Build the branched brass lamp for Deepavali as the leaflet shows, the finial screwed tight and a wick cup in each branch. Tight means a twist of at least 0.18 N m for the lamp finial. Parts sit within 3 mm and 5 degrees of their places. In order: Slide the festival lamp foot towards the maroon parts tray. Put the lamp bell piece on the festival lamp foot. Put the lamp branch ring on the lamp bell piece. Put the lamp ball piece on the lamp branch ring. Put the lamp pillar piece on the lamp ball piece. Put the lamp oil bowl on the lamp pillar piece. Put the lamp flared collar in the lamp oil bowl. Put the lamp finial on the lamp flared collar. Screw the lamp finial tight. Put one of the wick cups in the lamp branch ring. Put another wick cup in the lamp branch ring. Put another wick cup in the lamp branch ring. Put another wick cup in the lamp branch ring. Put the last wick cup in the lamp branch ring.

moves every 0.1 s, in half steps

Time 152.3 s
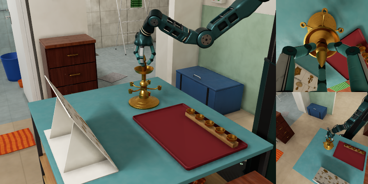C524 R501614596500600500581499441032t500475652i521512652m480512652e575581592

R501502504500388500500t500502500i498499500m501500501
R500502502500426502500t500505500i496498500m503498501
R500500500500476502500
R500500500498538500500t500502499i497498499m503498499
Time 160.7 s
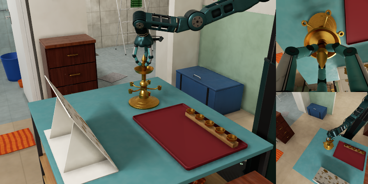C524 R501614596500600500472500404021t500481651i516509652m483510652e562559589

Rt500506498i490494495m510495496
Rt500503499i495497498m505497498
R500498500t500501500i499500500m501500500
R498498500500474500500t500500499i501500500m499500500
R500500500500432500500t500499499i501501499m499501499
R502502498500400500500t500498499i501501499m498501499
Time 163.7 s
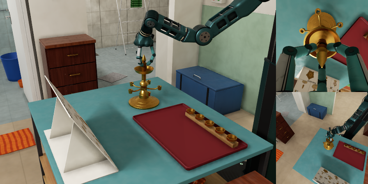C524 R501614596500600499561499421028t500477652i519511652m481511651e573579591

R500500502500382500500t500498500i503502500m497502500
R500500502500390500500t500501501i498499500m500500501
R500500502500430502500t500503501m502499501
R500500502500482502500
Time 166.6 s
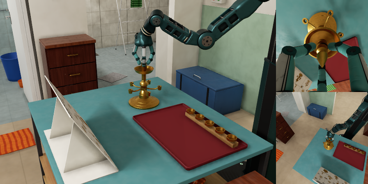C524 R501614596500600500592500461034t500474653i522513652m479512652e577584594

R500500502500454502500t500505500
R502500500498512500500t500505500i496498500m503498500
R502500500498570498500t500502499i497498499m503498499
R500500498500604500500t500509496i489493495m511494495
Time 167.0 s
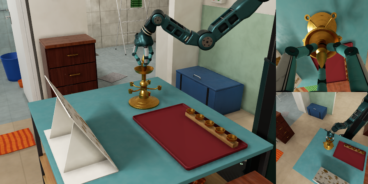C524 R501614596500600499592499461026t500479653i518511652m481511652e577584595

R500500498502616500500t500514494i483490491m517490491
R498500500502616500500t500515493i482490489m518490490
R498498500500618500500i482489489
R500498500502614500500t500513494i483490490m516491491
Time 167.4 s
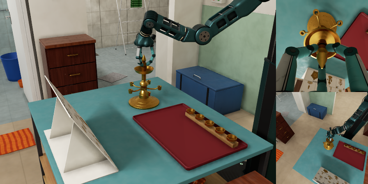C524 R501615596499600499534499406021t500481651i516509651m484509651e570575589

R500498500502608498500t500512494i484491491m515491492
R498498500502592498500t500508497i489494495m510494495
R500498500500554500500t500502499i497498499m502499499
R500498500500504500500t500499500i501500500m499500500
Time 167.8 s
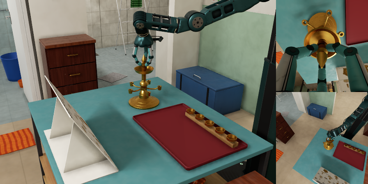C524 R501615596500600500473500404022t500481652i517510652m484509651e562560588

R500500500498450500500t500499500m499501500
R500500500500412500500t500498500i501501500m499501500
R502500500500392500500t500498500i502501500m498501500
R502500500500386500500t500498500m498501500
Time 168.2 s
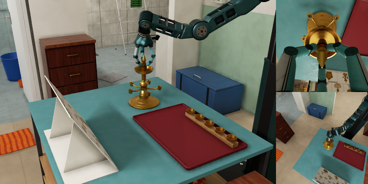C524 R501614596500600499524499403027t500478652i519511652m482510651e568572589

R500502502500384500500
R500502502500384502500t500498500i502501500m498501500
R500500502500384502500t500498500i502501500m498501501
R502500502500392502500t500502500i498499500m501500501
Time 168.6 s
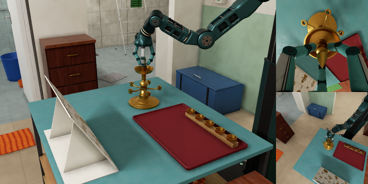C524 R501615596500600500588500452031t500476652i521512652m480512652e576583594

R500500502500430500500t500504501i497498501m503499501
R500500502500482500500t500504500m504498500
R500500500498544500500t500502499i497498499m504498499
R502500498500590500500t500508497i489494495m511494495
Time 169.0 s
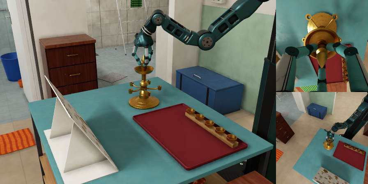C524 R501614596500600499595500469025t500479652i518510653m482510653e577585595

R500500498500612500500t500510495i487493493m514492493
R498500500500616500500t500512495i486492492m516491492
R498498500500616500500i487492493m514492492
R498498500502616498500m514492493
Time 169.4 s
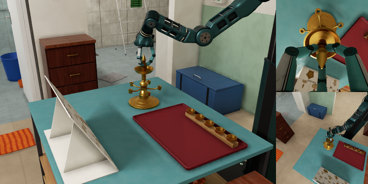C524 R501615596499600499544499410021t500481651i516509651m484510652e571577590

R498498500502612498500t500510496
R498498500502606500500m513492493
R500498500502574500500
R500498500500534498500i488493494
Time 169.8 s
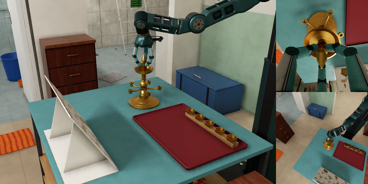C524 R501615596499600500476500403021t500481652i516509651m484509652e562561588

Rt500509496i489494494m512493494
Rt500506498i493496497m508495497
R500498500500500500500t500505498i494496497m507496497
Rt500502499i497498499m503498499
R500500500500498500500t500500499i499500500m500500499
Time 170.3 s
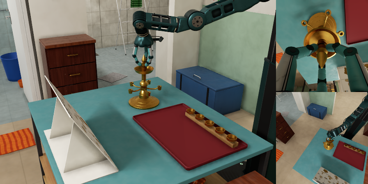C524 R501615596500600500472500404023t500480652i517510652m483510652e561559589

R500500500500468500500t500499500i501500500m499500500
R500500500500428500500t500499500i501501500m499501500
R500500500500400500500t500498500i502501499m498501500
R502500500500388500500t500497500i503502500m497502500
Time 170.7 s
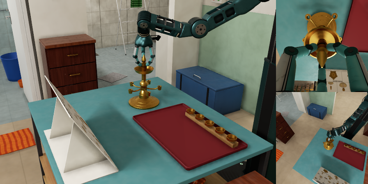C524 R501614596500600499514499401026t500478652i519511652m482510652e567570589

R502502502500384502500i503502500
R503502504500384502500i502501500m498501500
R500500502500384500500t500499500m498501500
R500500502500384500500t500499500i501501500m498501500
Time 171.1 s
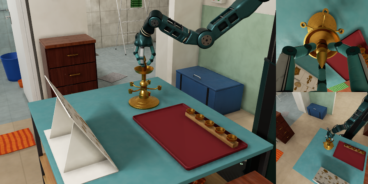C524 R501615596500600500582500443032t500476652i521512652m479512652e576583593

R500500502500410502500t500504500i497498500m504498500
R500500502500454502500m504498500
R500500500500512500500
R500500500498570498500i498499499m502499499
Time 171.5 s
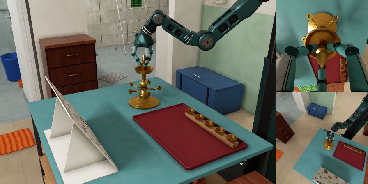C524 R501615596500600500597500476026t500479652i519511652m482511652e578585596

R500500498498604498500t500508497i490494495m510494495
R500500498500616500500t500514494i483490491m518490491
R500500500502618500500t500517492i480488489m521488488
R500498500502618500500i481489490m519489489
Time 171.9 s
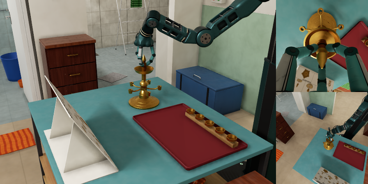C524 R501615596500600499552499415021t500481652i516509651m484509651e572578590

R500498500502612500500t500514493i483490491m518490490
R500498500502606500500t500512494i484491491m516491491
R500498500500590500500t500508497i490494495m511494495
R500498500500554498500t500502499i497499499m503498499
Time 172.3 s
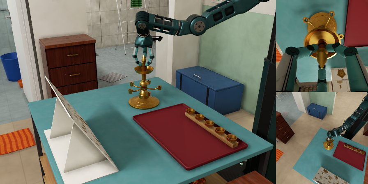C524 R501615596499600500481500402021t500481652i516509651m484509651e563563588

R500498500500506498500t500499500i501500500m499500500
R500500500500450500500t500499500m499501500
R500500500500412502500t500498500i501501500m498501500
R502500500500392500500t500498500i502501500m498501500
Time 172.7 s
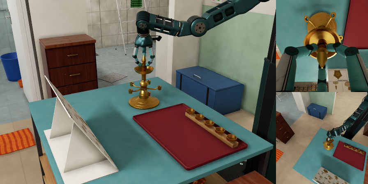C524 R501615596500600500504500400025t500479652i518510652m482510652e566568588

R500500500500386500500t500497499i503502499m498501499
R500502502500384500500t500498499i502501499
R500502502500384502500t500498500i501501500m498501500
R502500502500384502500t500498501i501501501m498501501
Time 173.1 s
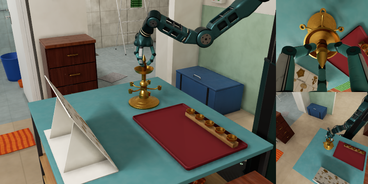C524 R501615596500600500576499435030t500476651i520512651m480511651e575582592

R502500502500392502500t500500501i501500502m500500502
R500500502500430500500t500504500i498499501m502499501
R500500502500480500500t500505500m503498500
R500500500498544500500t500504500i496498500m504498500
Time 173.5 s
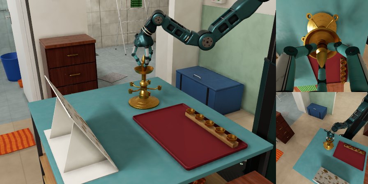C524 R501615596500600500598500479028t500478652i520511652m481511652e578585596

R500500498498590500500t500505498i492495497m508495497
R500500498500612500500t500512494i484491491m516491491
R500500500502616500500t500515492i482489489m520489488
R498498500502618500500t500512494i485491491m517490490
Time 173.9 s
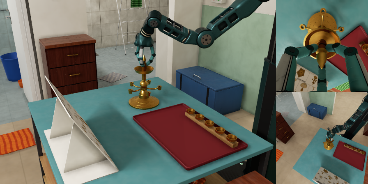C524 R501615596500600499561500421021t500481651i516509651m484509651e574580591

R498498500500616500500
R498496500500610500500t500513494i484490491m518490490
R498496500500604500500i483490490m518489489
R500496500502574498500
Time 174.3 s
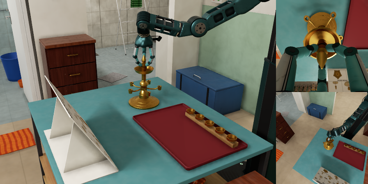C524 R501615596499600500487500401021t500481651i516509651m484509651e564564588

R500496500500534500500
R500496500500508500500t500510496i487492493m514491492
Rt500509496i489493494m513492493
Rt500508497i489494495m512493494
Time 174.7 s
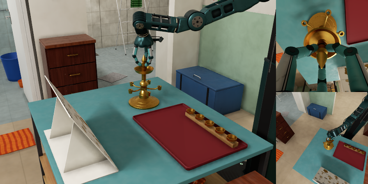C524 R501615596500600500472500404021t500481651i516509651m484509651e562559588

Ri490494495
hold
Rt500508496i490494495m511493494
R500496502i491494495m510494494
Rt500507497m510494495
hold
Rt500508496i489493494m512492493
Rt500510495i487492493m514491492
Rt500507497i491495496m509494495
R500496500500498500500t500501499i498499499m502499499
R500496500500484500500t500499500i501500500m499500500
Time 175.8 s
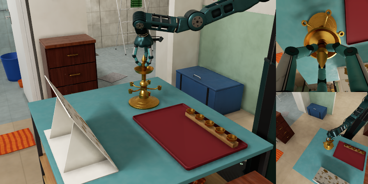C524 R501615596500600500473500404023t500480652i517510652m483510652e562559588

R500496500500446500500t500498500i501501500m499501500
R502498500498410500500t500498500i501501500m498501500
R504502499500390500500t500498500i502501499m497502500
R502502502500384500500t500498500
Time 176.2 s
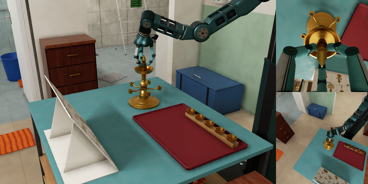C524 R501614596500600500536500407028t500477652i519511651m481511652e569573589

R502502502500384500500t500498500i502501500m497501500
R500500502500384502500t500498501i502501501
R502500502500384502500t500498501i502501501m498501501
R500500502500394502500t500502501i499499501m502499501
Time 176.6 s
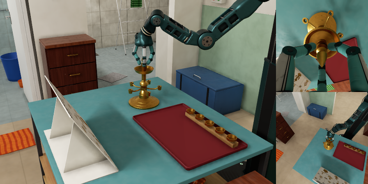C524 R501614596500600500593500463033t500475653i521512652m479512652e577584594

R500500502500436500500t500505500i497498500m503498500
R500502500500488500500i496498500m504498500
R500500500498548500500t500503499i496498499m504498499
R502500498498592498500t500509496i488493495m512493495
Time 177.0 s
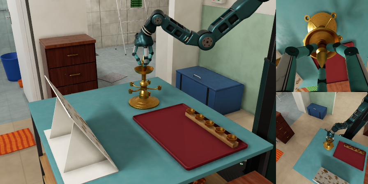C524 R501614596500600499591500459025t500479652i518510652m482510652e577585595

R500500498500614498500t500514493i483490490m518490490
R500500500502618500500i485492492m516491491
R500498500502616500500t500512494i488493493m514492492
R498498500502616500500t500512495
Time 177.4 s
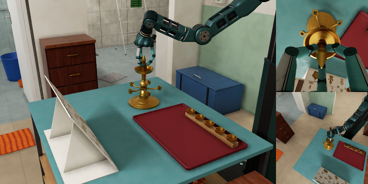C524 R501615596499600499532499405021t500481651i515509651m484509651e571576590

R498498500502610498500
R498498500502602500500t500510496i489494495m512493494
R500498502500568500500t500504498i495497498m505497498
R500498502500526500500t500500499i501500500m499500500
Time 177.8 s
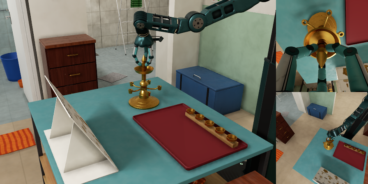C524 R501615596499600500474500404022t500480652i516509651m483510652e562561588

R500498500500470500500t500499500
R500500500500422500500t500498500i501501500m499501500
R502500500500394500500t500498500i501501500m498501500
R502500502500386500500t500497500i502501500m497502500
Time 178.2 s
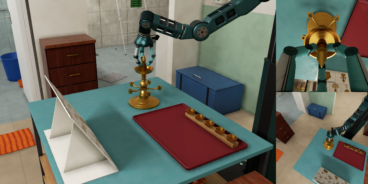C524 R501614596500600500528500404027t500478652i518511652m482511652e568571589

R500500502500384500500t500498500i502501499
R500502502500384500500i502501500m498501500
R500500500500384500500t500499500i502501500m498501500
R502500502500384500500t500500501i501501502m500500501
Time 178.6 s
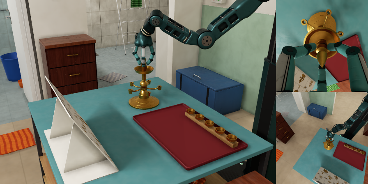C524 R501614596501600500589499455031t500476652i520512651m479512652e576583593

R500500502500416502500t500504501i498499501m503498501
hold
R500502500498526500500t500502499i498499499m502499499
R502500500498578498500t500508497i490494496m510494496
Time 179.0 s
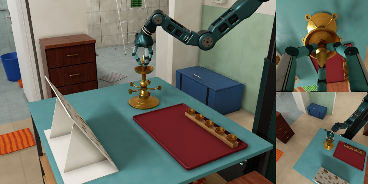C524 R501615596500600499594500466026t500479652i518511652m482511652e578585596

R500500498500608500500t500508496i489494495m511494495
R500500498502616500500t500512495i486492493m514492493
R500498500502618500500t500514494i484491492m516490491
R498498500500618500500i485491492
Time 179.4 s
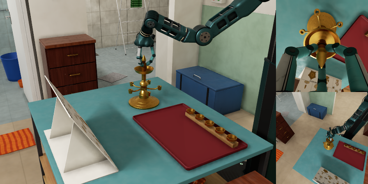C524 R501615596499600499539500408021t500480652i515509651m484509652e572578590

R498498500502612500500t500513494i487492493m515491492
R498498500502606498500t500511495i488493494m513492493
R498498500500584498500m512493494
R498498502500546500500t500510496i489493495
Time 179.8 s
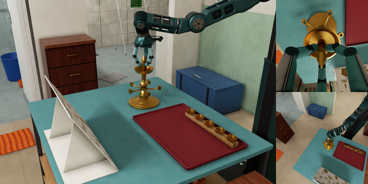C524 R501615596500600500474500403021t500480652i516509651m484509652e563561588

R500498502500514500500i489494495m511493494
R500498500500502500500t500509496
Ri490494495m510493495
Rt500506498i495496497m506496497
Rt500503499i497498499m503498499
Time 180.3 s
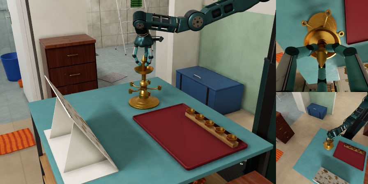C524 R501615596500600500472500404022t500480652i516509652m484510652e562559588

R500500502500498500500t500501500i499500500m501500500
R498500502500478500500t500499500i501500500m499500500
R498500500500440500500t500499500
R500502500500408500500t500498499i501501499m498501499
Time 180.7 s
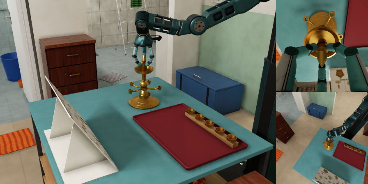C524 R501614596500600500499500400025t500478653i518511652m483510652e564564588

R502502502500392500500t500497499i501501499m497502499
R502500502500386500500t500496499i502501499m496502500
R502500502500384500500t500498500
R502500502500384500500i502501500
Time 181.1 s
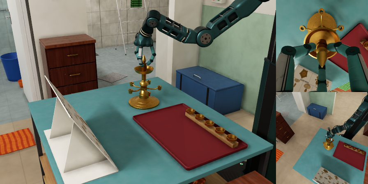C524 R501614596500600500572500430032t500475652i520511651m479512652e573580591

R502500502500384500500t500500501i502501501
R500500502500398502500t500502501i499499501m502499501
R500500502498440502500t500504501i497499501m503498501
R500502500498492500500t500505500
